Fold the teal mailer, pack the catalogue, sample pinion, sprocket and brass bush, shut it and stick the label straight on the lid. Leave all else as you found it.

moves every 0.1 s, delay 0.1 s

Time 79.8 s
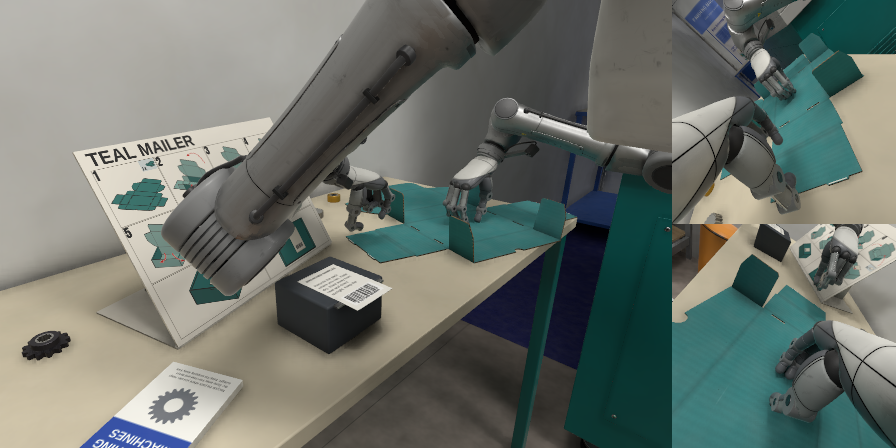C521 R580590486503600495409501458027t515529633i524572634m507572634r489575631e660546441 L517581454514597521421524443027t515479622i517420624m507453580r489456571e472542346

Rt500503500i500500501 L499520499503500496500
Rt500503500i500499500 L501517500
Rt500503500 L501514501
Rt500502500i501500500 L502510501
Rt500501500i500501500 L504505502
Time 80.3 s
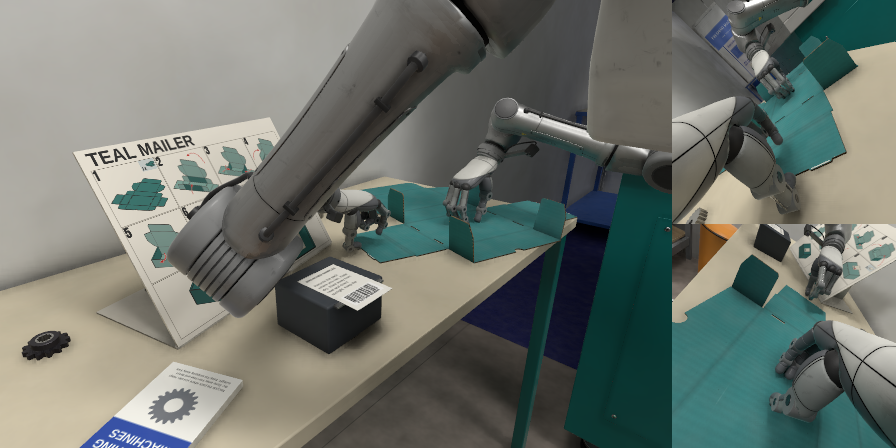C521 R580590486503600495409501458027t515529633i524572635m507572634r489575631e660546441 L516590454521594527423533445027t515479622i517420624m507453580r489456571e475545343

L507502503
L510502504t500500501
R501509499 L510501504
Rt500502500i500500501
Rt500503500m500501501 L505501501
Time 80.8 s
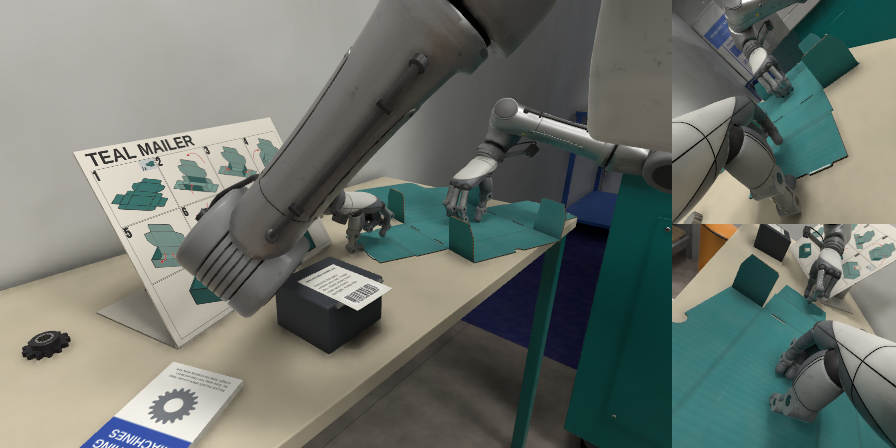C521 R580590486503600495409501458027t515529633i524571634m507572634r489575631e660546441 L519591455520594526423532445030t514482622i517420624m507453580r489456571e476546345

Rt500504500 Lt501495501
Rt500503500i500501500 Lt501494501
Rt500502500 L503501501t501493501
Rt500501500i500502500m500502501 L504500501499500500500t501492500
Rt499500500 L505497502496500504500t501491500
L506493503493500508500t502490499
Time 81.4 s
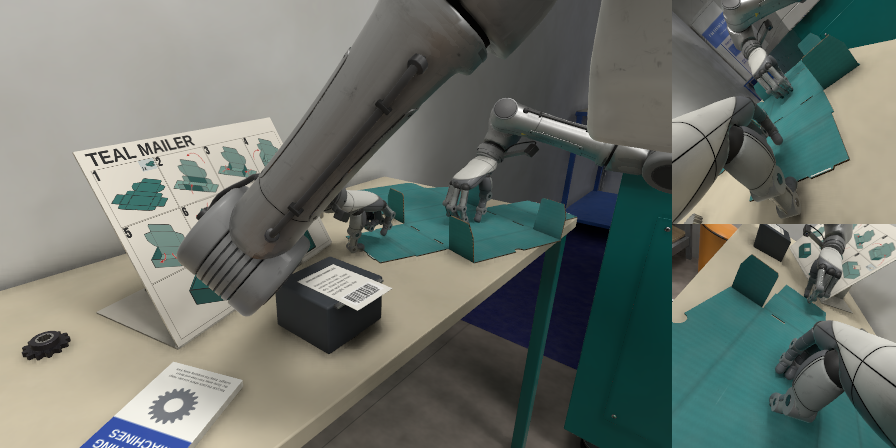C521 R580590486503600494409501458027t515529633i524571635m507572634r489575631e660545441 L519591455519595525423531444031t514484623i517420624m507453580r489456571e476545345

L508488504491499511500t502489499
Rt500503500i500500501m500501501 L510486505490498513500t502488498
Rt500505499i500499500 L512486505490498514500
Rt500505499 L513487506490498514500
Rt500504500 L512489507489498514500t500503500
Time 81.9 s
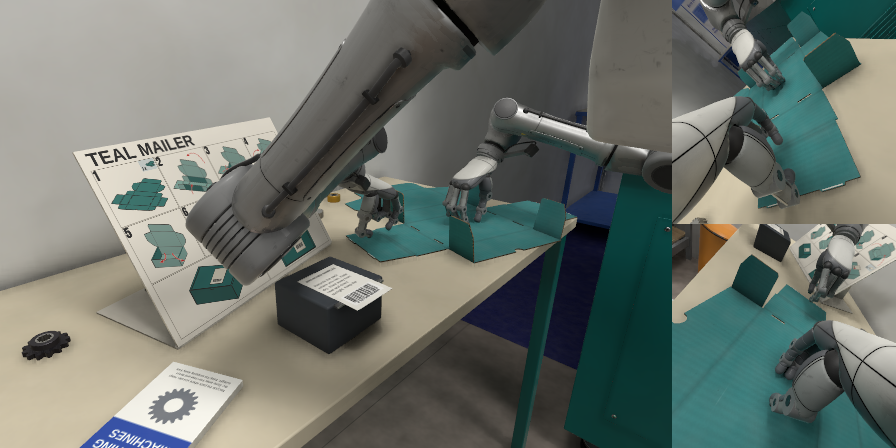C521 R580590486503600494409500458026t515529633i524571635m507572634r489575631e660546441 L522586457498600509420504440021t516473622i517420624m507453580r489456571e476542355

Rt500503500i500500501 L511491506490499514500t499506500
Rt500504500i500499500 L507494504494499509500
Rt500503500 Lt499503500
Rt500502500i500501500m500501501 L500499500
Rt500501500
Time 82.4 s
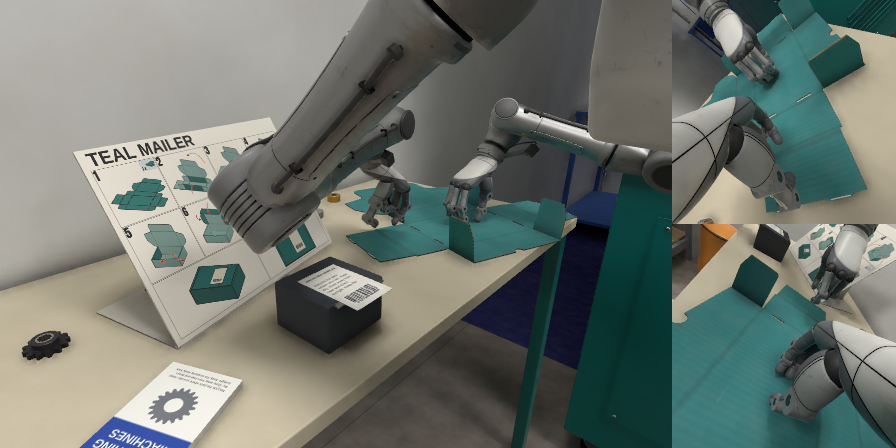C521 R580590486503600494409500458026t515529633i524571635m507572634r489575631e660546441 L525583458483599498422486439026t515478622i517420624m507453580r489456571e478539366

Rt499500500
Rm500502501
L497500499502501497500
Rt500503500i500500501m500501501 L492500496506501491500
Rt500505500i500499500m500500501 L487501493510502486500
Rt500506499i500498500 L485502491512502485500e492509463
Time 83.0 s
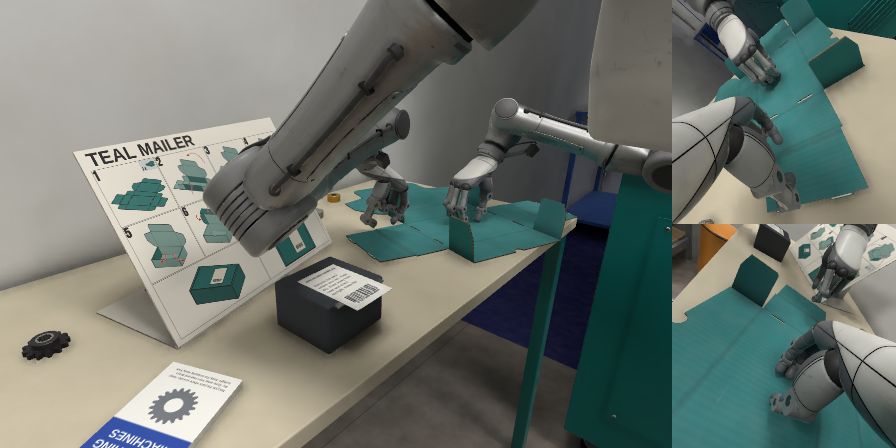C521 R580590486503600494409500458027t515529633i524572635m507572634r489575631e660546441 L524582458488599502421492439026t515479622i517420624m507453580r489456571e477539363

Rt500505500i500499500 L485502492512501484500e494508465
Rt500503500m500501501 L486503493512501484500e495506469
Rt500502500i500501500 L487506494510501486500e497504474
Rt500501500 L491512496508501489500
Rt499500500i500502500m500502501 L495515498505501493500
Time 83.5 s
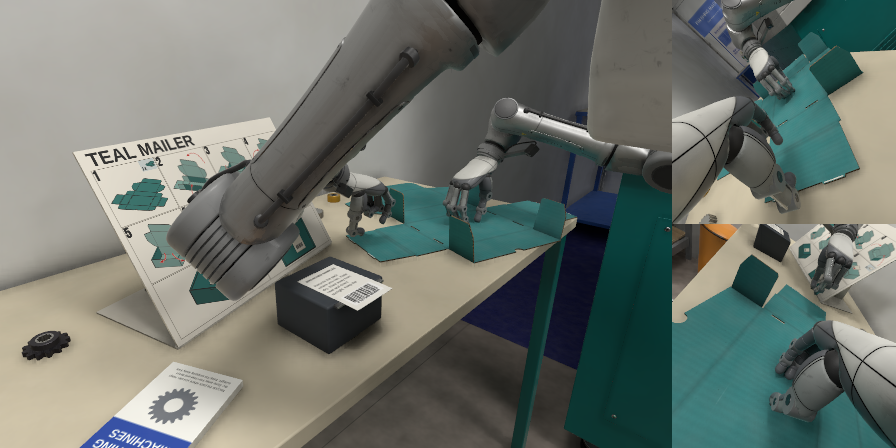C521 R580590486503600494409501458026t515529634i524571635m507572634r489575631e660545441 L518584455515596522422525443026t515479622i517420624m507453580r489456571e474543346

Rt500499500 L499517499
L500515500
Rt500501500i500501500 L501512500
Rt500505500i500499500m500500501 L503507501
Rt500508499i500497500 L506503503
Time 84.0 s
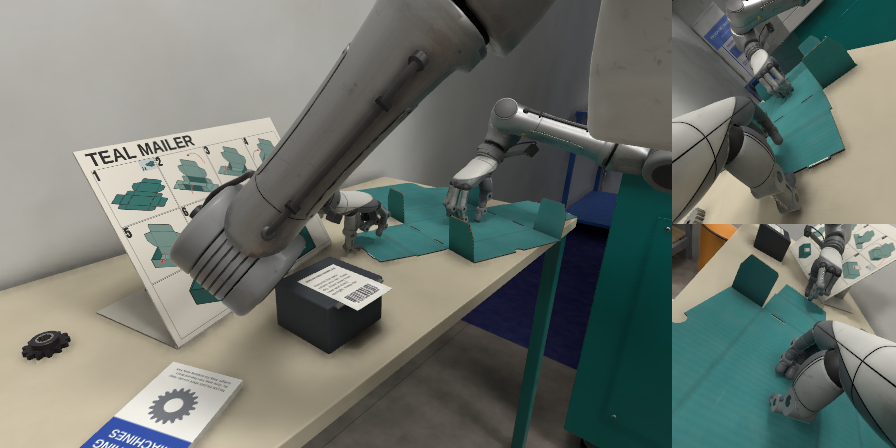C521 R580590486503600494409501458027t515529633i524571634m507572633r489575631e660545441 L516591454521594526423533445026t515479622i517420624m507453580r489456571e475545344

Rt500509499i500496500m500499501 L508501504
Rt500508499i500497500 L510501505t500501501
Rt500505499i500499500m500500501 L508501504
Rt500503499i500502500m500501501 L506501502
Rt500502500i500503500 Lt501494501
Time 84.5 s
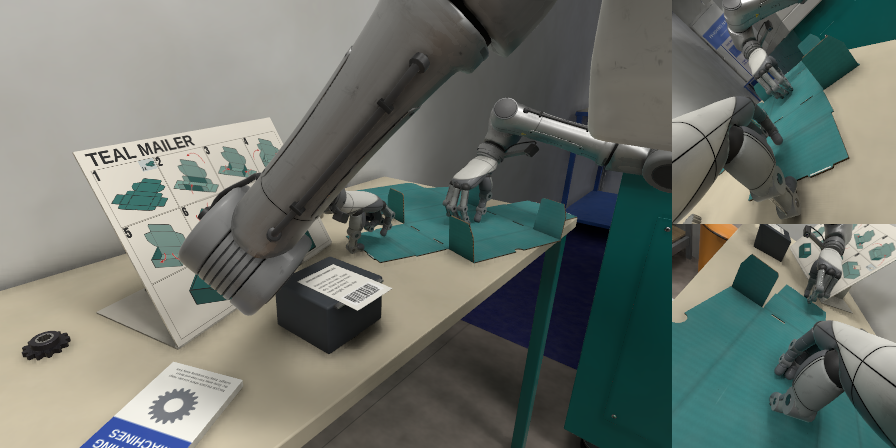C521 R580590486503600495409501458025t515529633i524568634m507572634r489575631e659545441 L519591456521594526423532445032t514484622i517420624m507453580r489456571e477545345

Rt500501500i500504500 Lt501493500
Rt500500501i500503501m500502502 L503501501t501492500
Rt500501501 L503500501t501491500
Rt500503500i500500501m500501502 Lt502490500
Rt500503500
Rt500501500i500501500m500502501 Lt502489499
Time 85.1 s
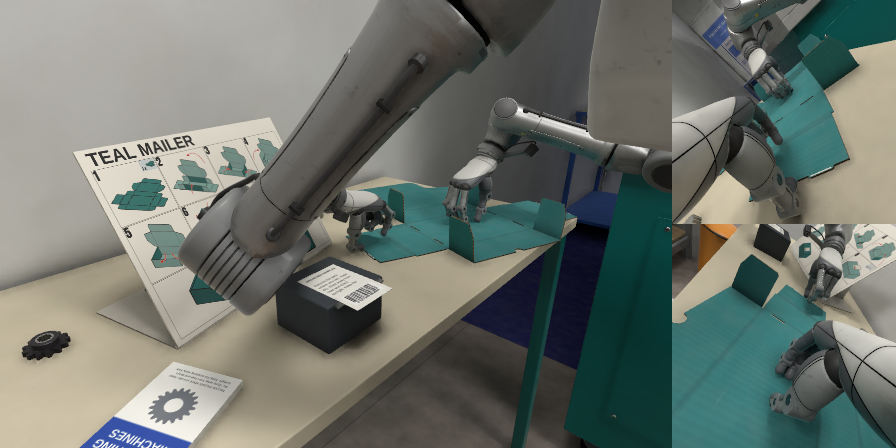C521 R580590486503600495409501458026t515529634i524571635m507571634r489575631e660545441 L519591456521594526423532445031t514484623i517420624m507453580r489456571e477545345

Ri500502500 Lt502488499
Rt499500500 L504499502
L504497502t502487499
Ri500502501 L505495502t502487498
L505493502t503486498
L505492502t503485497
L505491502
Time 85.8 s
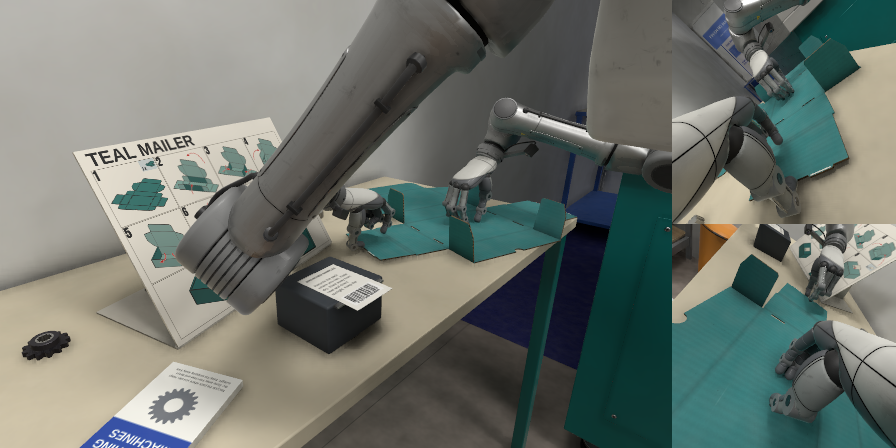C521 R580590486503600495409501458026t515528633i524571635m507571634r489575631e660545441 L519589455521594526423532445030t514483623i517420624m507453580r489456571e476545345

L505492502t503484497
hold
Rt500499501 Lt503484497
Ri501503501 L506500502
Rm500503502
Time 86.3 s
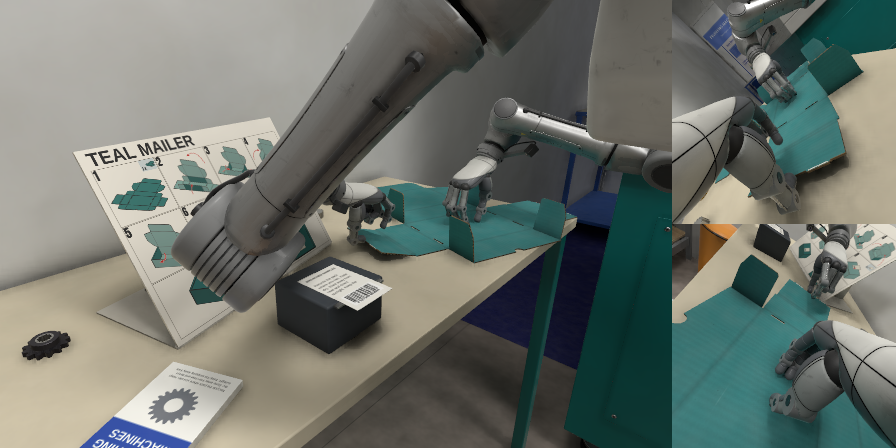C521 R580590486503600494409501458026t515528634i524571635m507571634r489575631e660545441 L519587455521594526423532445027t515479622i517420624m507453580r489456571e475544345

L507497503
L508493503
L510489504500500500500
L511488505499500502500t502488499
L513489506496500504500
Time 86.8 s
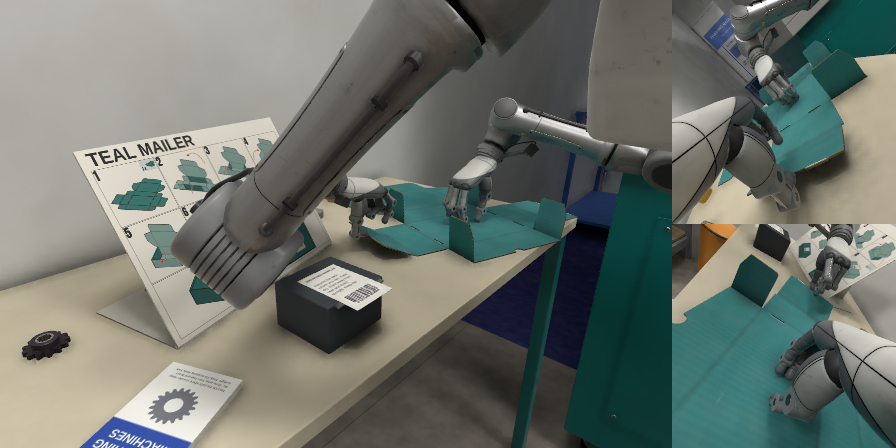C521 R580590486503600495409501459026t515529634i525571635m507571634r489575631e660545441 L520584456520595526423531445025t515477621i517420624m507453580r489456571e475544346

L515490507494499507500t502490500
L514493506494499507500
Lt501491500
L506501502499500501500
Lt501492500
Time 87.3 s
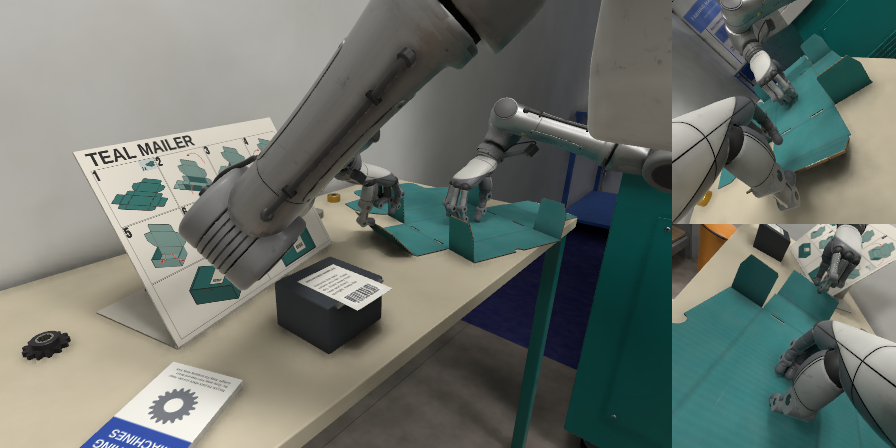C521 R580590486503600495409501458026t515529634i525571635m507571634r489575631e660545441 L523579458511598519421520442024t515476621i517420624m507453580r489456571e475542352

Lt501493500
L505503501500500500500
L509501503498500503500t501494500
L514497506494500507500
L518495509492499509500
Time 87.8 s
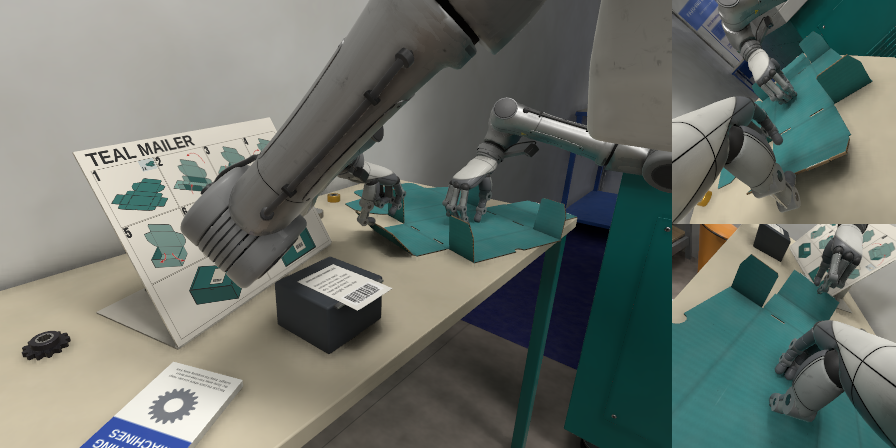C521 R580590486503600495409501459026t515529634i525571635m507571634r489575631e660545441 L524579458507598517421516441025t515478622i517420624m507453580r489456571e475542353

L520495510492498510500t501493501
L520497509492499510500t501493501
L519498509492499510500t501494501
Rm500503501 L511495505t501494500
L499488499500500501500t501495500
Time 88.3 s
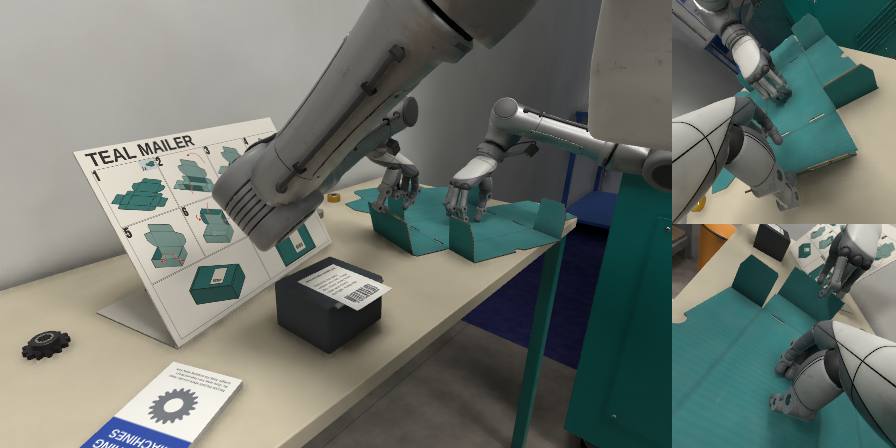C521 R580590486503600495409501458026t515529634i525571635m507572634r489575631e660545441 L531576462490599503421494439024t515477623i517420624m507453580r489456571e479538368

L486481493503500496500
L477479488505501494500t500499499
L480486490504501495500t500501499
L490494495t499505500
L499499500500500499500t499506500
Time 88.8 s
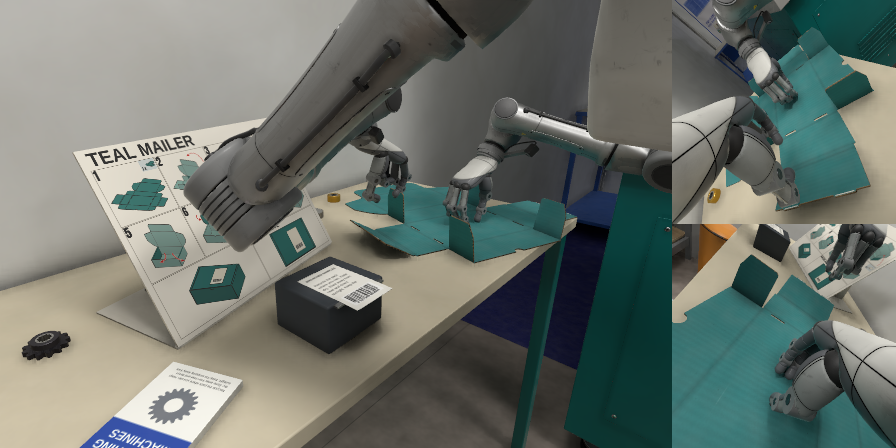C521 R580590486503600494409501459026t515529634i525571635m507572634r489575631e660545441 L524568458496600508420502440022t516474622i517420624m507453580r489456571e473536363

hold
hold
Lt499503502i500495501m500499502
Lt497516508i500477502m499491518r499499508
Lt494534509i503463499m498462539r498485535
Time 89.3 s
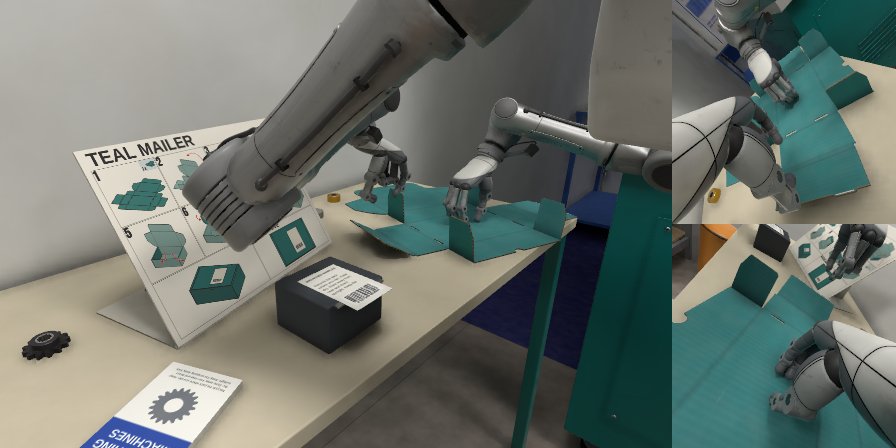C521 R580590486503600494409501458026t515529634i525571635m507572634r489575631e660545441 L524568458496600508420502440030t514480623i516417624m507453581r489456571e473536362

Lt492548498i506450490m498423535r497442549
Lt494546484i508465489m497419515r499414533
Lt497529483i506475488m503445497r501417504
Lm502476493
Lm503489494r502481490
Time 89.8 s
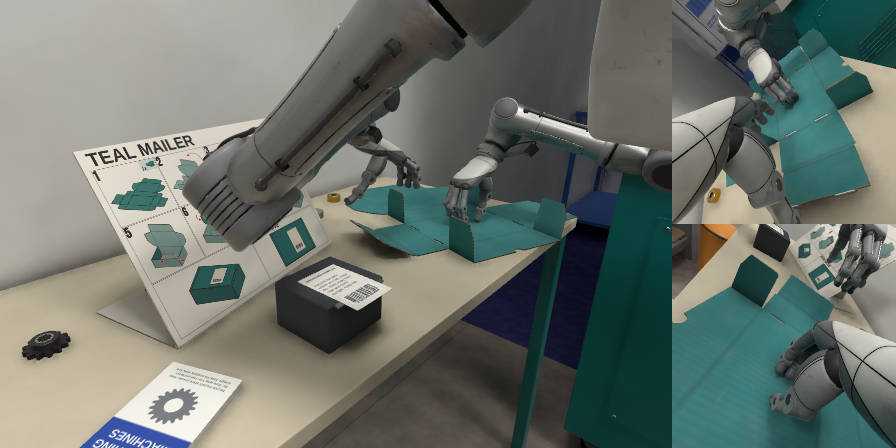C521 R580590486503600494409501458026t515529634i525571635m507572634r489575631e660545441 L524568458496600508420502440104t506538617i524361614m505366617r488368615e473536362

Li500499500m501497500r501497499
L499500499500500499500t500498501i500504504r500501502
L497501499501500497500t500497502i500502501m500501501r500505505
L496501498502500496500t500500499i500500501m500500501r500502502
L496501498502500495500t500499500i500502502m500503503r500502502
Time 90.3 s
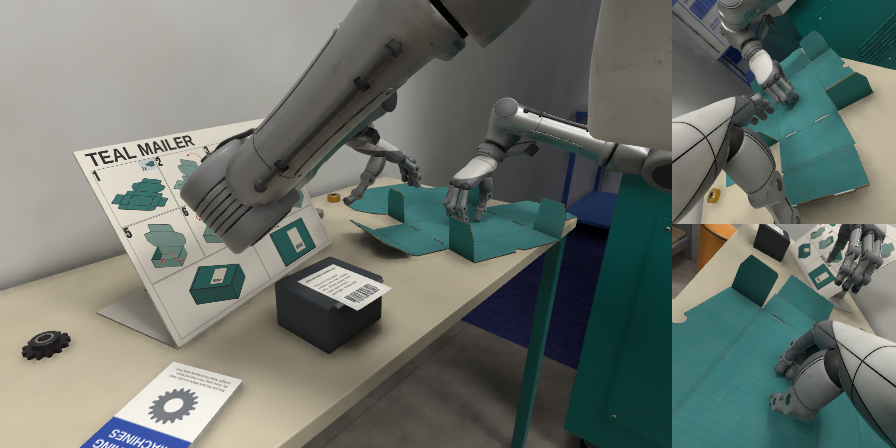C521 R580590486503600494409500458026t515529634i525571635m507572634r489575631e660545441 L524568458499600509420504440104t506537616i525361614m507361615r489362613e473536361

L497501499501500495500t500496502i500506506m500507506r500504504
L497502498501500496500t501494505i500510509m500506505r500505505
L497502498502500496500t500493508i500511510m500507506r500508507
L497501498502500496500t501490508i500511509
L496501499502500496500t501488506i500508506m500507506r500507505
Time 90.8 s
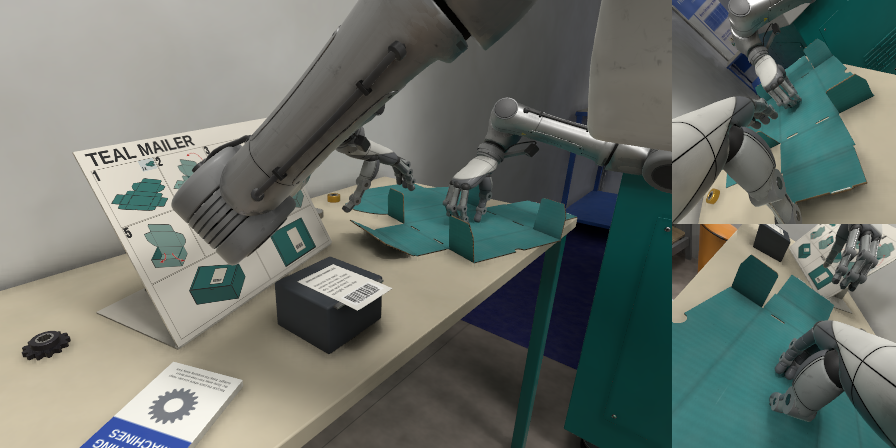C521 R580590486503600494409500458026t515529634i525571635m507572634r489575631e660545441 L522569457506599512421513440104t506530623i525370624m507368623r489369620e472537357

L497501499501500495500t501489504i500506504r500506504
L497502498501500495500t501492503i500506504m500508505r500508505
L497502498501500496500i500506504m500509506r500505504
L496503498502500496500t500497501i500506503m500511506r500507504
L496503499502500496500t501494504i500507504m500510506r500505503
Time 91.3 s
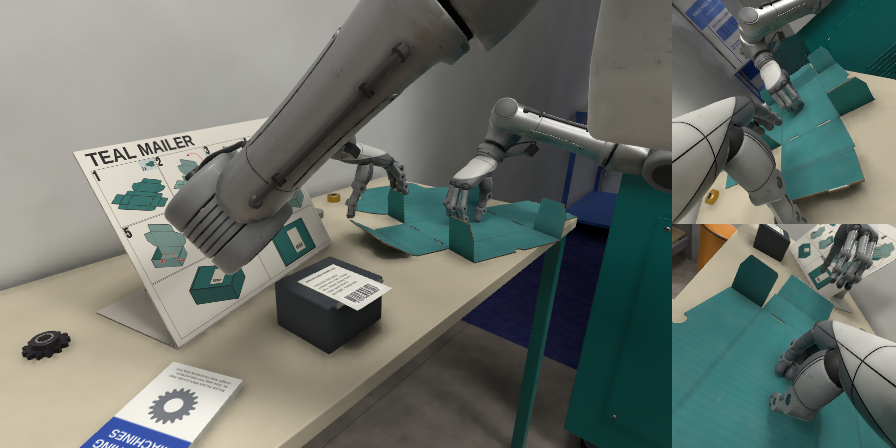C521 R580590486503600494409501458026t515529634i525571635m507572634r489575631e660545441 L521569456514598515422520441104t508517629i525381631m506379631r489379627e471538353

L497504499502501496500i500506503m500511503r500507504
L498504499501501496500t500498501i500506503m500504502r500508503
L498505498501500497500i500507501m500505500r500510502
L498506498501500497500t500498501i500505501m500506500r500511501
L498507499501500497500t501494502i500507500m500510500r500511500
